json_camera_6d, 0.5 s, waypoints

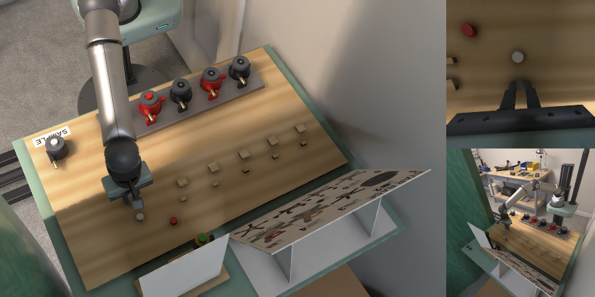R -235 125 1256, -8 50 86, -87 38 -30, 17. Camera 1988, 7 -50 -86
{"arm": {"position": [-0.235, 0.125, 1.256], "rotation": [0.478, 0.780, -0.404, -0.875, 0.382, -0.298], "gripper": 0.017}}

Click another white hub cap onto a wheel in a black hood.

{"arm": {"position": [-0.211, 0.044, 1.221], "rotation": [0.479, 0.778, -0.407, -0.875, 0.382, -0.299], "gripper": 0.007}}
